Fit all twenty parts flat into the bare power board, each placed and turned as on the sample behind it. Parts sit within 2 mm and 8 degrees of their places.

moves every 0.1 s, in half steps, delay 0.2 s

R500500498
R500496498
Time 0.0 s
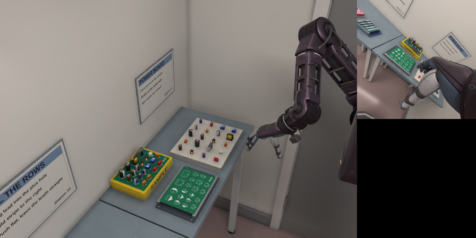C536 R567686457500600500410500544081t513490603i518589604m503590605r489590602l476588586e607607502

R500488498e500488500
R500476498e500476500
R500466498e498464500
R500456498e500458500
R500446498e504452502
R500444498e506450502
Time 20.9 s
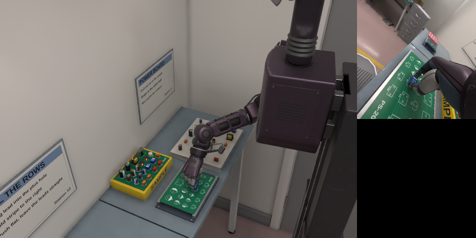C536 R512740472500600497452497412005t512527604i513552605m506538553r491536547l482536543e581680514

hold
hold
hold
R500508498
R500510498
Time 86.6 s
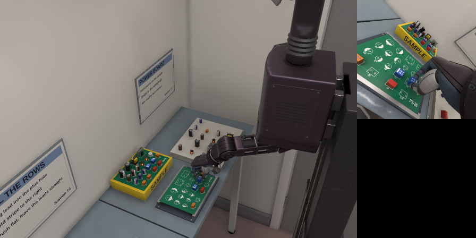C536 R516739481500600500411500545003t513528604i513549605m506538553r492536547l482535543e604687480

R496508500498504502500e497500510
R498508500e499500508
R502504496
R502502498
R500502500
R498502502t505526488
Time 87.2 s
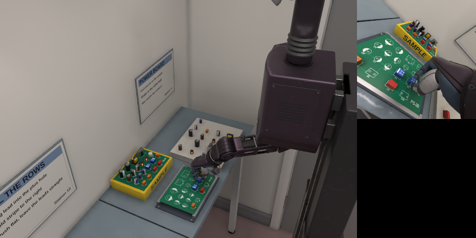C536 R516740481499600499412500547003t513528604i513549605m506538553r492536547l482535543e603687481

R496502500
hold
R498504498
hold
R500504498
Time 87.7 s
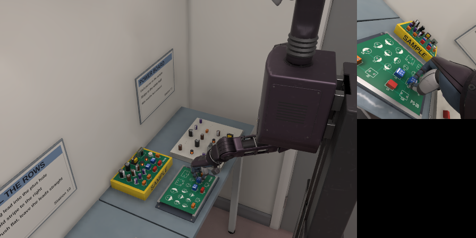C536 R516740481499600499412500547003t514528604i513549605m506538553r492536547l482535543e603687481

R500506498
R498508498
hold
Rt503527487
hold
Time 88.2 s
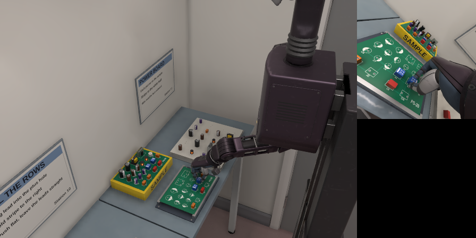C536 R516740481499600499412500547003t514528604i513549605m506538553r492536547l482535543e603687481

hold
R498506498
R498508498
hold
hold
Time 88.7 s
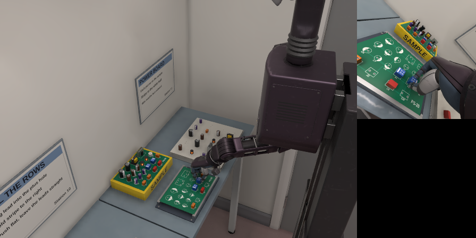C536 R516740481499600499412500547003t514528604i513549605m506538553r492536547l482535543e603687481

hold
Rt503526488
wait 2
R500510498500496502500
R502512498500492504500
R502516498500494504500
R500522498
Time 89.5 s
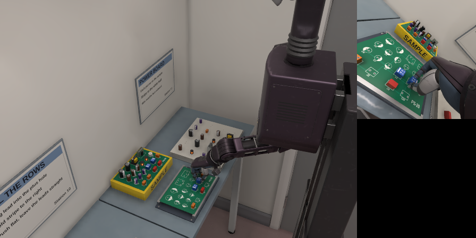C536 R516741481498600499411499545003t514528604i513549605m506538553r492536547l482535543e603687482

R500524498
R500524498
hold
hold
hold
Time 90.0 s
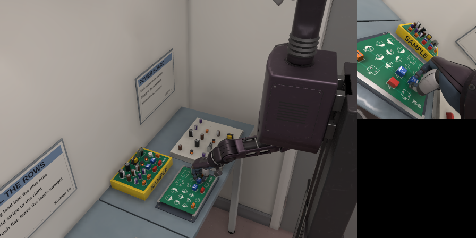C536 R516742481496600499410496544003t514528604i513549605m506538553r492536547l482535543e604686482

hold
R500512498
R500506498
R500502498
R500498498
hold
R500500498
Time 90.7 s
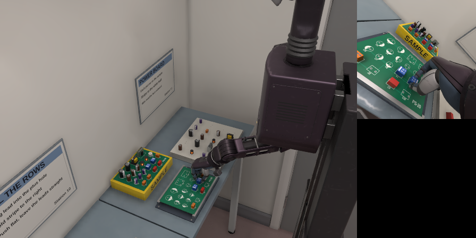C536 R516742481497600499410497544003t514528604i513549605m506538553r492536547l482535543e604686482

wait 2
Rt501514495i503485494
Rt499500500i500499500
Rt500498500i500502500
Rt500496500i499504500
Rt500492500i499508499m500500502r500500501l500500501
Ri499509499m500498503r500499504l501498502
Rt499495501i499506500m500499506r500499503l500498504
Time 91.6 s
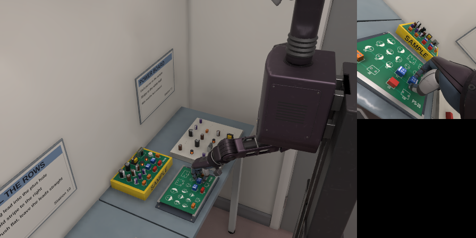C536 R516741481497600499410498544007t514525604i513553606m506538553r492536547l482535543e604686482

Ri500502500r500499505l500499503
R498498498t499500500m500500505r500499504l500500502
R498494498m500500504r500499504l500500501
R500488498m500500502r500500502l500500501
R500480498m500501502r500500502l500500501
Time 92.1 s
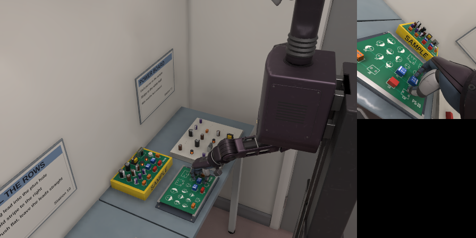C536 R516741481497600499410498544017t513518605i512560605m506536559r492534553l482533547e604686482

R504472504l501500501
R509462515l501500502
R520464533502500498500
R532472554
R543484573500502498500l500500501e539468567
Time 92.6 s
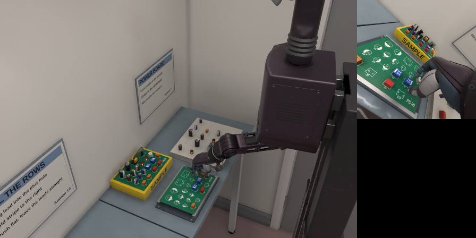C536 R517736482497600499410497544017t513519604i513560605m506537562r492534556l482533548e606685484

R552494586500502496500
R554502588
R550510582
R542520565500502498500
R529532546
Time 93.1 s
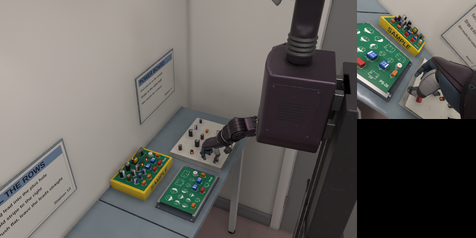C536 R528732501499600500410499545017t512519604i513560605m506537562r492534556l482533550e616677499

R516538527
R505534510502500498500
R500526500
R498518498
R498512498
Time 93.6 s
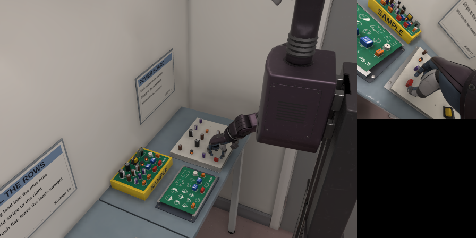C536 R535739512500600500411500545017t512519604i513560605m506537562r492534556l482533550e620673504

hold
R498504498
hold
hold
hold
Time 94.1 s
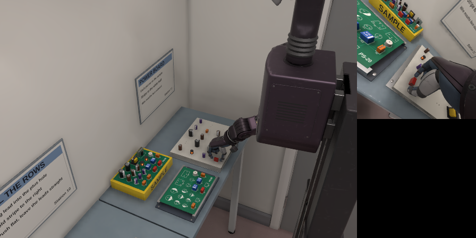C536 R535742511500600500411500545017t512519604i513560605m506537562r492534556l482533550e619674503

Rt500504500i500496500
hold
Rt500504500i500496500
Rt500504500i500496500
Ri500496500
Rt500503500i500496500
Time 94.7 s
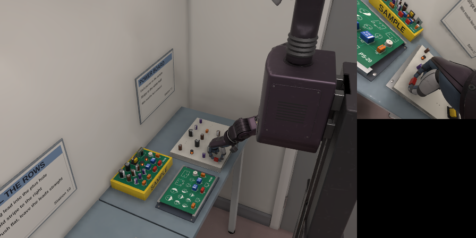C536 R535742511500600500411500545011t513523604i513556605m506537562r492534556l482533550e619674503

Rt500503500i500496500
Rt500503499
Rt501512496i502488496m500500498r500500498l500500498
Rt502520493i504480492m500500497
Rt502522491i504478490r500500497
Rt502522491i503478490m500500497l501500498
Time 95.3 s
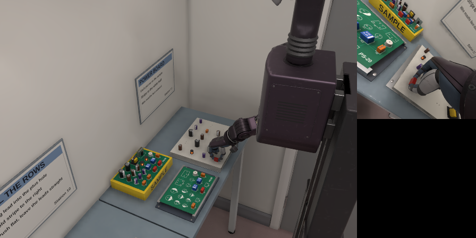C536 R535742511500600500411500545006t513526604i513552605m506537562r492534555l482533549e619674503

Rt503522491m500500497r500500498
Rr500500498l501500498
Rm500500497r500500498l500500498
R498498500
R498490500t504522491m500500498r500500498l500500498
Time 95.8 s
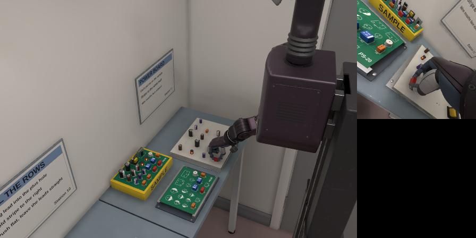C536 R535742511500600500411500545005t512527604i515552605m506537557r492534552l483533546e619674503

R498482498m500500498r500500498
R498470498
R498460498500498500500
R496454494500486500500t504522491m500501498r500501499l500501499
R493456485500470500500
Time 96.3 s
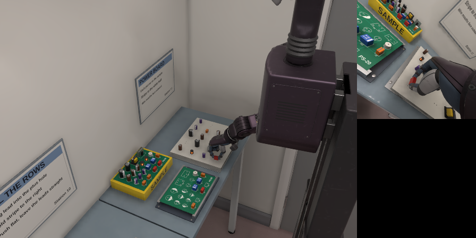C536 R535739511500600500411500545005t513527604i515552605m506537554r492533549l482533544e620673504

R490468473500454500500
R485480461500444500500
R481490453500440500500t504522491r499501499l500501499
R478496446498438498500
R478500444498436500500
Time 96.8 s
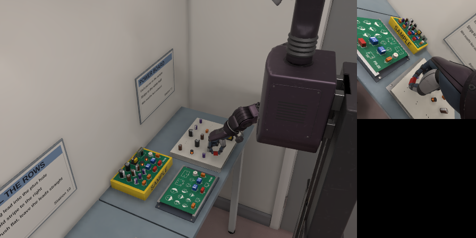C536 R533729507500600501402500518005t513527604i515552605m506538552r492534548l482534543e619665517

R478500444498436500500
R478500444500438500500
R478500444500438500500
R478500442500436500500
R478500444498438500500
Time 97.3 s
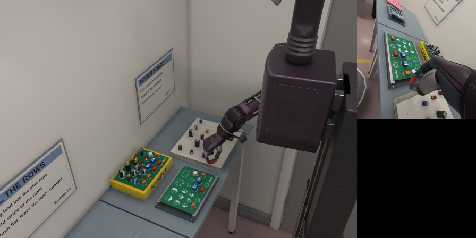C536 R528729492500600501408500460005t514527604i515552605m506538552r491535547l482535542e601661532

R478506446498436500500
R481514453498438500500
R484526465500446500500t505522491r500501499
R490534477500458500500
R495534486500476500500
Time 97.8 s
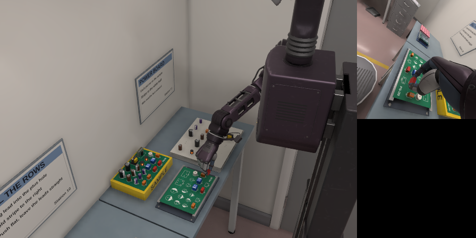C536 R524730480500600500438500421005t514527604i515552605m506538552r491535547l482535542e586661535

R499528492
R500520498
R500512498
R500504498500500500500
Rt500522491
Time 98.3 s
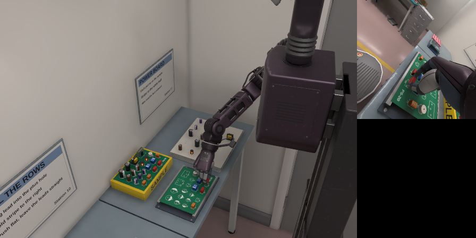C536 R522738477500600500454500411005t517527604i515552605m506538552r491536547l482535542e579664533

hold
R498500500
hold
hold
hold
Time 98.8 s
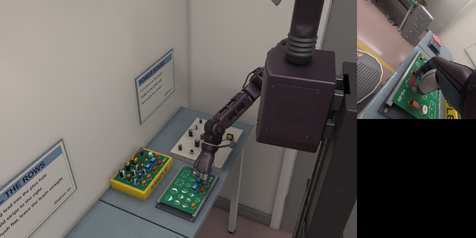C536 R522738477500600500454500411005t515527604i515552605m506538552r491536547l482535542e579664533

R498504496500496500500
R496508496502492500500
R500506500502492500500
R502504504
hold
R496502500
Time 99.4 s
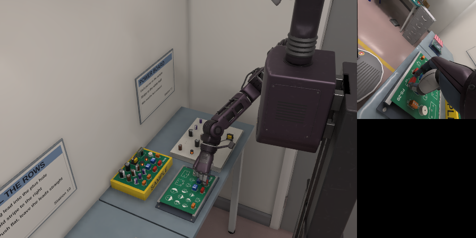C536 R522740478499600501458500409005t515527604i515552605m506538552r491536547l482535542e577664533

R496502496
R496502494
R500502494
R502504496
R504504500
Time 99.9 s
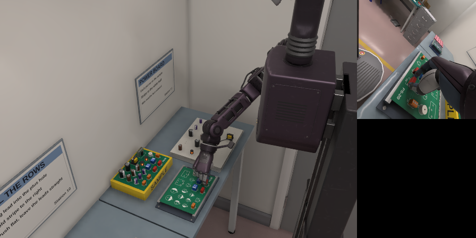C536 R522740478499600501458500409005t515527604i515552605m506538552r491536547l482535542e577664532

R502504502
R500504500
R498504498
hold
hold
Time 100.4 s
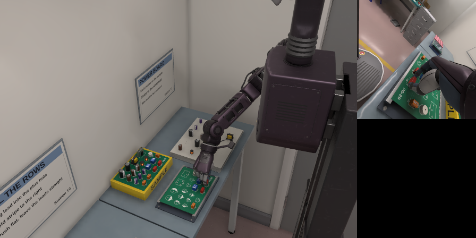C536 R522740478499600500458500409005t515527604i515552605m506538552r491536547l482535542e577664533

hold
R498500496502500500500
R498496496504498500500
R500496496
R502496498502500500500
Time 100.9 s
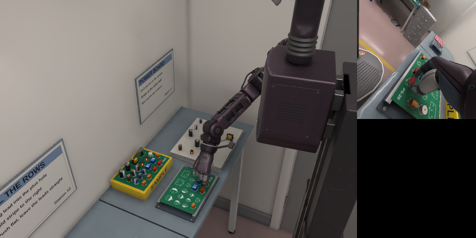C536 R522740478499600501459501409005t515527604i515552605m506538552r491536547l482535542e577664532

hold
hold
hold
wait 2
R498502496498500498500
R498504494
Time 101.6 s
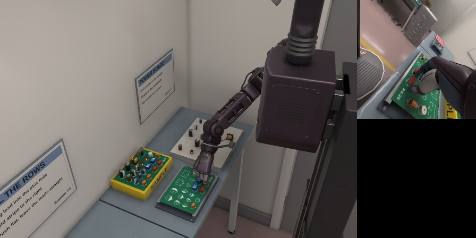C536 R522739477499600502459502409005t515527604i515552605m506538552r491536547l482535542e577664533

R500504498498500498500
R502502502
R500502502
R496502498
hold
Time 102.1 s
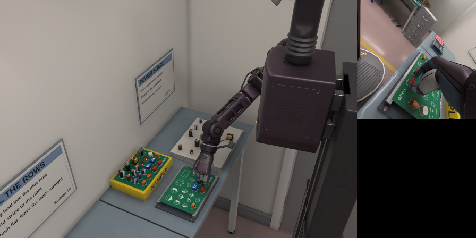C536 R522740477501600501459501409005t515527604i515552605m506538552r491536547l482535542e577664532

R496500494
R500500494
R502500496
R502500500
hold
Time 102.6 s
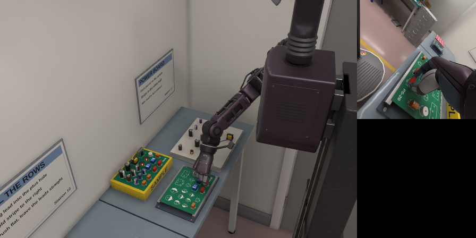C536 R522740477501600501459501409005t515527604i515551605m506538552r491536547l482535542e577665532

hold
R498500498
hold
hold
hold
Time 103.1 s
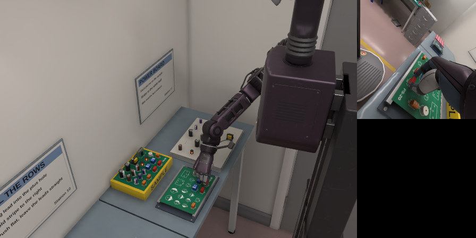C536 R522740477501600501459501409005t515527604i515552605m506538552r491536547l482535542e577665532

R498504498
R498506498498500498500
R498506498
hold
hold
Rt500517494i501483493
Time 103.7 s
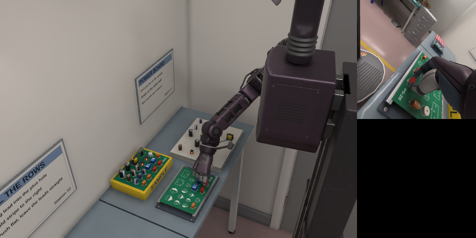C536 R522741477502600500459501409005t515527604i515551605m506538552r491536547l482535542e576665532

Rt500506498i500494498
Rt500499500i501501500
Rt501497500i502504500
Rt500497500i501504500
Rt500498500
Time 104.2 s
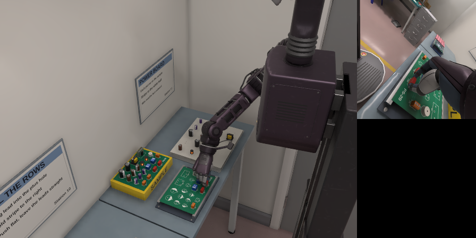C536 R522741477501600500459501409008t515525604i515552605m506538552r491536547l482535542e576665532

hold
R500496498t500499500m500500502r500499501l500499501
R500490498
R500484500t499499500i499501500m500499504r500498502l500500502
R500478502500504500500t498499500i498501500m500499505r500499505l500499502
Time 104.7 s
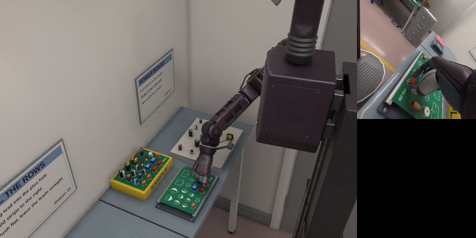C536 R522741477501600500459501409012t515522604i515556605m506538553r492535547l482535543e576665532

R503468512500516500500i498501500m500499506r500500504l501499505
R506462530500530500500i499501500r500500503
R512466559500546500500m499500504r500500502l500500503
R518478583500556500500t499500500
R523490602500560500500r500500502l500500501
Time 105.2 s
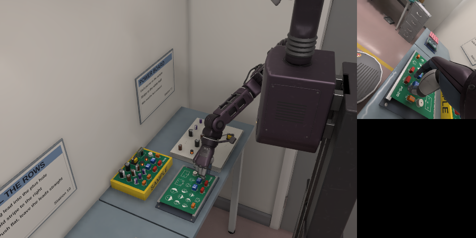C536 R523734482501600500446501416013t513521604i513557605m506537560r492534552l482533548e580661535

R524498614502562500500m500500501l500500501
R526500622502564500500r500500502
R525500624502564502500i499500500l500500501
R524500624500562502500
R524502622500562500500
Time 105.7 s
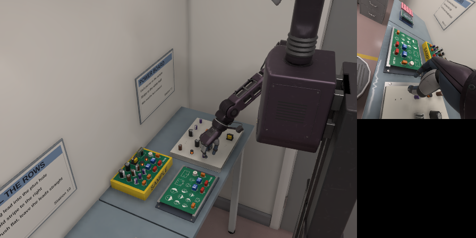C536 R528732509501600500411501455013t513521604i513558605m505537562r492534555l482533549e596650541

R520504612502562500500
R519510600502562500500
R515518573502554500500
R511528547502542500500
R504536522502524500500
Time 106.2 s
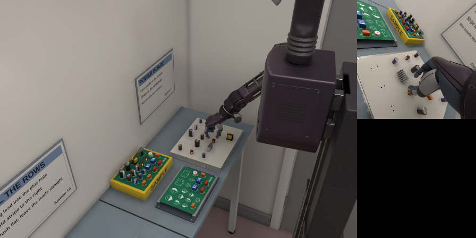C536 R534733539500600499400500510013t513521604i512558605m505537562r492534555l482533550e609647538

R502538506
R498530498
R498520498
R498512498
hold
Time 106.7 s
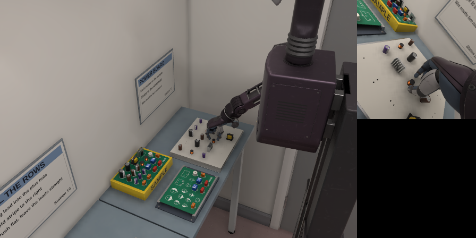C536 R535740542500600500402500520013t513521604i512558605m505537562r492534555l482533550e609654533

R500504498
hold
R498500498500502500500
hold
hold
